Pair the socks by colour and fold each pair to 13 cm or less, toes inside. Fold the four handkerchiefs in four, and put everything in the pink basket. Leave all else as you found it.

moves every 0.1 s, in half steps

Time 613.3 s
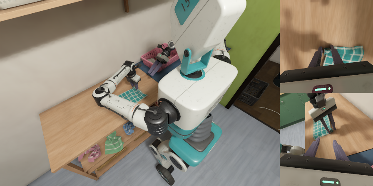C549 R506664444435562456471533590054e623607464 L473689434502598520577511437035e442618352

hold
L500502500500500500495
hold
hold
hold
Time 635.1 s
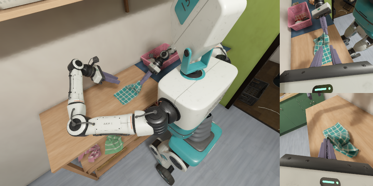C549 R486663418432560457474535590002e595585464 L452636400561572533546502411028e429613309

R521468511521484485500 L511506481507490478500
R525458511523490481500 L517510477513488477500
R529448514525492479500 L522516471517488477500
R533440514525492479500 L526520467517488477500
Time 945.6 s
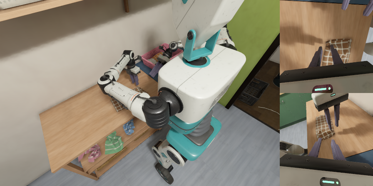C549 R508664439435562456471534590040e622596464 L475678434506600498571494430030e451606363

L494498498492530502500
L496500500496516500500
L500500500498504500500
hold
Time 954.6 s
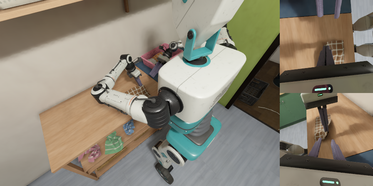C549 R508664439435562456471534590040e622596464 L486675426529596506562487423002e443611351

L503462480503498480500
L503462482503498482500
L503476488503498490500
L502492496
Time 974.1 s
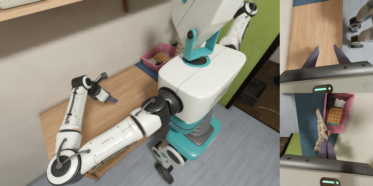C549 R577594496500591541439467573003e640568449 L446644370520589542573515433061e442595268

hold
hold
hold
R485502513504500504500
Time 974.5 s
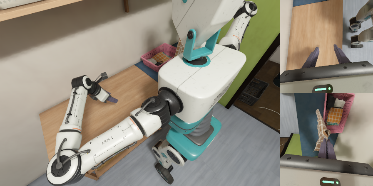C549 R577594497499591541440467573003e640568449 L446644370520589542573515433061e442595268

R470504528510502507500e494492502
R466506534512504507500e492490502
R466504530512502509500
R468506528512502509500
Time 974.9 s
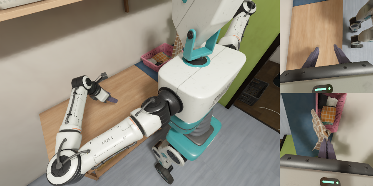C549 R569595504495587548443458571003e638567450 L446644370520589542573515433061e442595268

R470506528514502509500
R473508527514504509500
R475508525512504509500
R477508523508502506500
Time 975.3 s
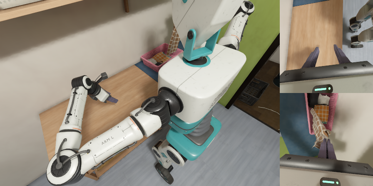C549 R563597509492582556448449568003e637567451 L446644370520589542573515433061e442595268

R477508523506500504500
R477510523506500504500
R477510523504500504500
R479512521504500504500
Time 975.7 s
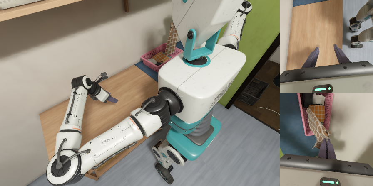C549 R558599515489580559450445566003e634567453 L446644370520589542573515433061e442595268

R481512519504502504500
R487512511504502504500
R492512508504500504500e502500498
R496514504500500500500
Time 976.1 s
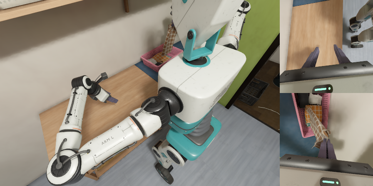C549 R556602517488579561452442566003e633567453 L446644370520589542573515433061e442595268

R498514500494500496500
R500518496490500493500
R502520496490500493500
R502520496492500494500
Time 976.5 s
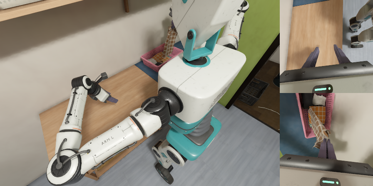C549 R556606517492583555449449569003e631566454 L446644370520589542573515433061e442595268

R502520496492500492500
R502520496490500491500
R502518496490500493500
R502516498490500493500
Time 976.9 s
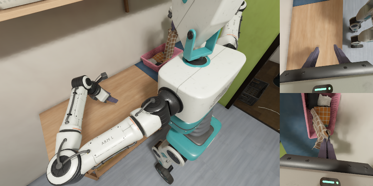C549 R556610516497587550447457572003e628565455 L446644370520589542573515433061e442595268

R502514498490500493500
R502512498492500494500
R502512498492500494500
R502510498490500493500
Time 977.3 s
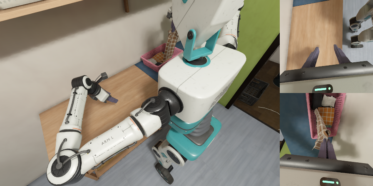C549 R557613515501590544444464575003e625564456 L446644370520589542573515433061e442595268

R500510498492500494500
R500506500496500496500
R500502500
hold
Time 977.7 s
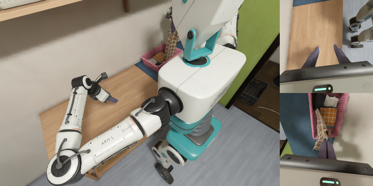C549 R557614515503591541444468576003e622563457 L446644370520589542573515433061e442595268

hold
hold
hold
hold
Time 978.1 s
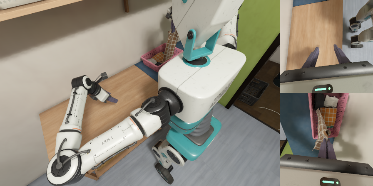C549 R557614515503591541444468576003e622563457 L446644370520589542573515433061e442595268

R500506500496500496500
R500512500492500494500
R498514500492498494500
R498514502494498496500
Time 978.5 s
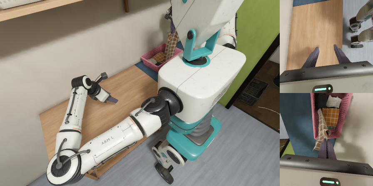C549 R556616515507593537442474577003e619563458 L446644370520589542573515433061e442595268

R498516506496498496500
R496516508496498496500
R494516508494500496500
R491516510496500498500
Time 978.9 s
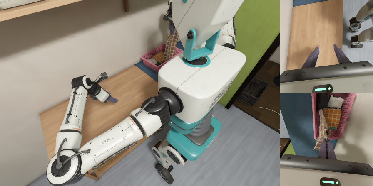C549 R555620517509594533441479578003e616563459 L446644370520589542573515433061e442595268

R489516513
R487516515
R485516519
R481518523
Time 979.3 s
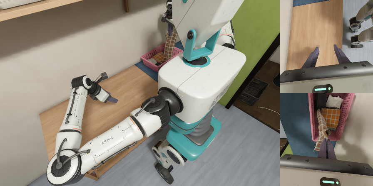C549 R552624521509594533440479577003e612564460 L446644370520589542573515433061e442595268

R479518525502500502500e474500505
R479520525
R481520525504500502500
R479520525
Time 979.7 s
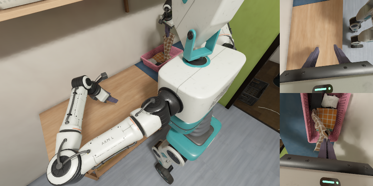C549 R548628526508593535441477577003e606565462 L446644370520589542573515433061e442596268

R479520527504500502500
R479522527506498504500
R479524527
R479524527504500502500
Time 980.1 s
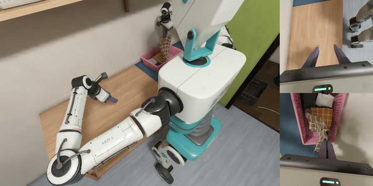C549 R543633532506593537441474576003e601568463 L446644370520589542573515433061e442596268

R477526525504500502500
R477526525506500504500
R479528525506500506500
R481528525508498506500
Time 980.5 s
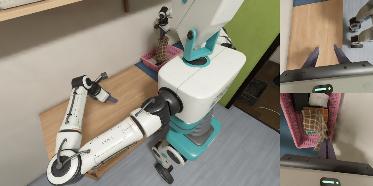C549 R538639538503591540442469575003e596571465 L446644370520589542573515433061e442596268

R481532525508496506500
R481534523508496506500
R481536523508498506500
R481536523508498504500
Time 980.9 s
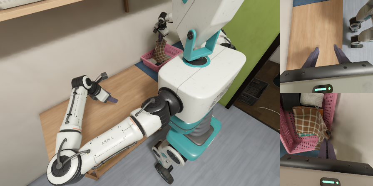C549 R534647543498589546442462572003e593576466 L446644370520589542573515433061e442596268

R481538521508498504500
R483536519508498506500
R491524514504498504500
hold
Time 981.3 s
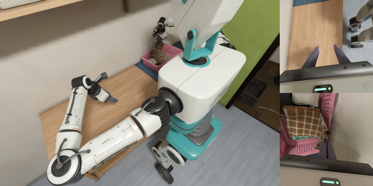C549 R531653547495587549442458570003e591580466 L446644370520589542573515433061e442596268

hold
R498498498
hold
hold
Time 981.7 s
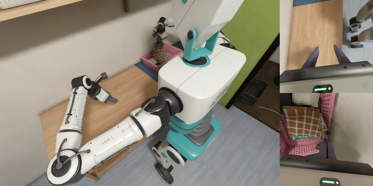C549 R531653546495587549442458569003e591580466 L446644370520589542573515433061e442596268

hold
hold
hold
hold
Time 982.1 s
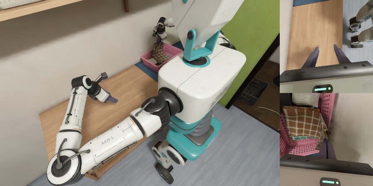C549 R531653546495587549442458569003e591580466 L446644370520589542573515433061e442596268

R502500498
R505504488500502502500
R509508476500506504500
R512512473500506504500
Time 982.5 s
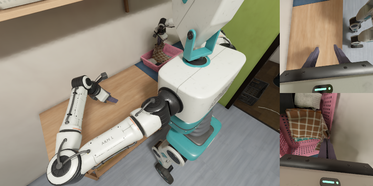C549 R532654543495587549444457571003e594579466 L446644370520589542573515433061e442596268

R512514473500506504500e528504502
R511516475e530506502
R511518475500502504500
R511520475500502504500
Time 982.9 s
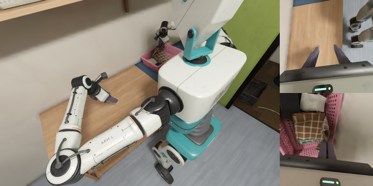C549 R535658537493587549448455572003e601580467 L446644370520589542573515433061e442595268

R513524473500502504500
R511522475500502504500
R511522477500502504500
R511522477500502504500e528520500
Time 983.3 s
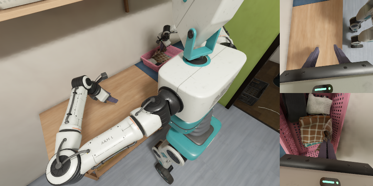C549 R537663532492586550450453573003e606581466 L446644370520589542573515433061e442595268

R511524477502502504500e530522498
R513524477502502506500
R511520479502502506500
R509518480502502504500
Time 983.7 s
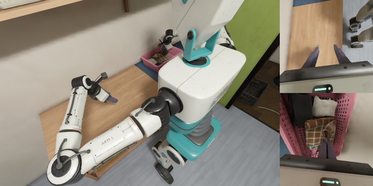C549 R540667527489585552453450573003e612585466 L446644370520589542573515433061e442596268

R511520481502502504500
R509520482
R507516484502500504500
R505514486
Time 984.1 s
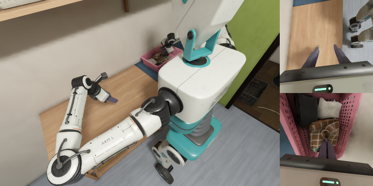C549 R542671523487584553455447572003e616587465 L446644370520589542573515433061e442596268

R507514488502500502500
R507512490502498502500
R504510492502498504500
hold
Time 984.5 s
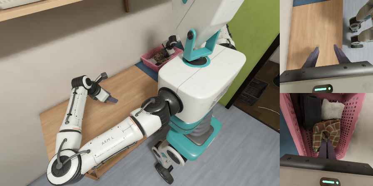C549 R543674521485583554456445571003e619588465 L446644370520589542573515433061e442596268

R502502498
hold
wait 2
R506506498
R514514497
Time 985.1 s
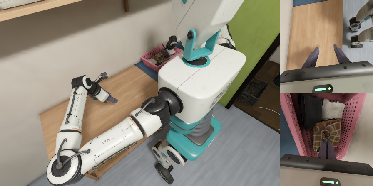C549 R543674521484583554456445571003e620588464 L446644370520589542573515433061e442596268

R514514497502500502500
R510510497502500502505
hold
R502502500500500500509
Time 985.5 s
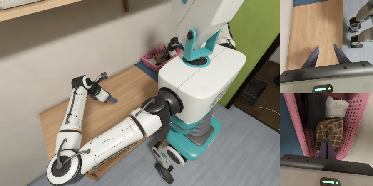C549 R546677520484582555456444571003e622590464 L446644370520589542573515433061e442596268

hold
hold
hold
R500500500500500500506
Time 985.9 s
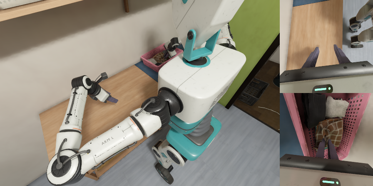C549 R546677520484582555456444571012e622590464 L446644370520589542573515433061e442596268

hold
R500498498
R500490492
R503482486
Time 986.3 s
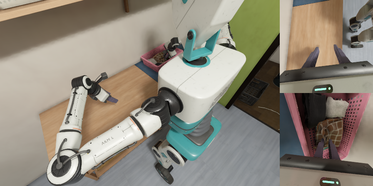C549 R546676520484582555456444571018e623589464 L446644370520589542573515433061e442596268

R505470478
R508458472
R510454470
R511454475500500500504
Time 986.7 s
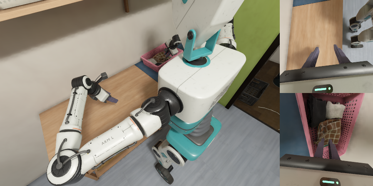C549 R547668514483582555456444571018e628588461 L446644370520589542573515433061e442596268

R513458481496500498500e521484489
R517462487492498496508
R522462495492498496500
R526462499492498496504
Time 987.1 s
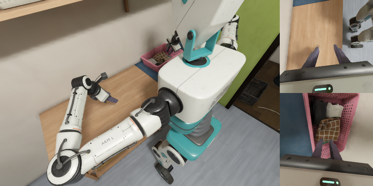C549 R551659511485584551454448572026e633586459 L446644370520589542573515433061e442596268

R532460506492498496500
R532462508492496496500
R520476505
hold
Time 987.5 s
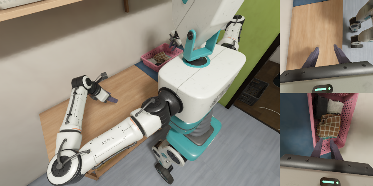C549 R557651512485587546451453574030e638586456 L446644370520589542573515433061e442596268

hold
hold
R484508503490502497494
R468516506480504495488
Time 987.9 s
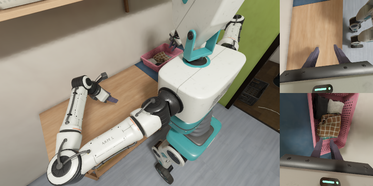C549 R556652512486589544452455575030e635585457 L446644370520589542573515433061e442596268

R460520508476506495500
R460522506476506495482
R462526506476504495500
R464528506476504497496
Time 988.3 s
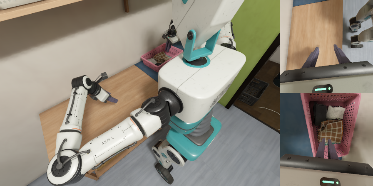C549 R547657514492596527453472584012e620581463 L446644370520589542573515433061e442596268

R464530508478504497500
R466532508480504497500
R464538508482504497500
R463542510486504497500
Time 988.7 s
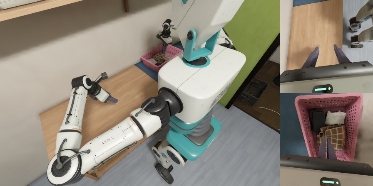C549 R539664515495599511455488589005e604584467 L446644370520589542573515433061e442596268

R470546508490502497500
R478544507492502498504
R488540505494502500504
R496536504498500500504
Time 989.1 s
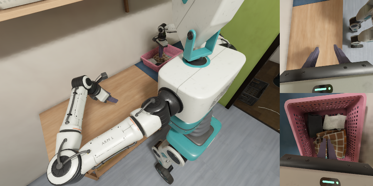C549 R534673517497600504457495590005e593590468 L446644370520589542573515433061e442596268

R500532502502500500504
R500528500502500500504e496506500
R500522500e496502500
R500514500
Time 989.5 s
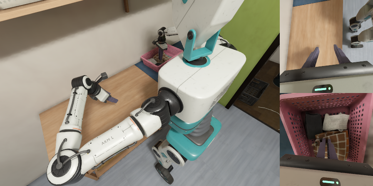C549 R534680517497600504457495590009e591592468 L446644370520589542573515433061e442595268

R502508498
R502502496500500500508
R502498494
R504498492500500500513
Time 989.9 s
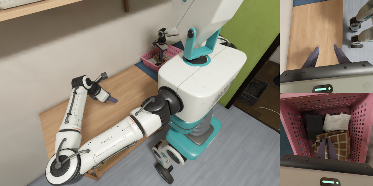C549 R534681516497600504457495590009e592592468 L446644370520589542573515433061e442595268

R504500492
R502500494
R502500496
hold
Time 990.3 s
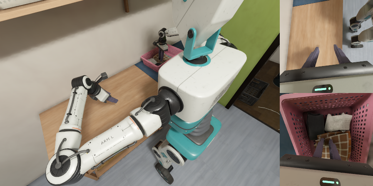C549 R535681515497600504457495590022e594591468 L446644370520589542573515433061e442595268

hold
hold
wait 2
R502500498500500500506
R502500494500500500511
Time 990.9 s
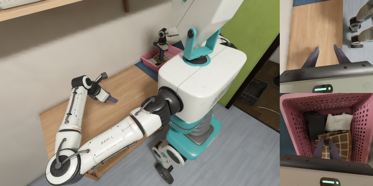C549 R535681514497600504457495590022e594591468 L446644370520589542573515433061e442595268

R504500492
R504502492500500500509
R502502494
R502500496500500500506
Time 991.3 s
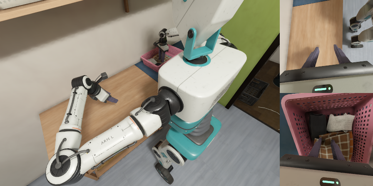C549 R536681513497600504457495590044e596591468 L446644370520589542573515433061e442595268

R502500496
hold
R500502500
R500504500
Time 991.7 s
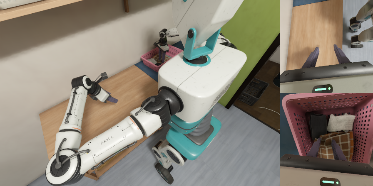C549 R536681512497600504457495590044e596591468 L446644370520589542573515433061e442595268

R500506500
hold
R500494500
R500484498
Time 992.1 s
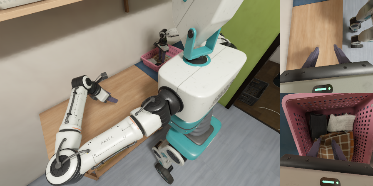C549 R536682512497600504457495590044e596591468 L446644370520589542573515433061e442595268

R500472500
R500464500
R500460500
R500458500
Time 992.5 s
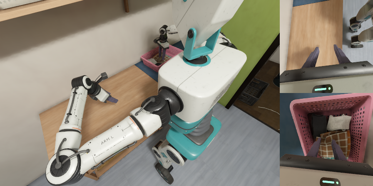C549 R536673512497600505457495590044e598588468 L446644370520589542573515433061e442595268

R504460500506498502500
R510462503514496505500
R518460505516496505500
R524458505516496505500
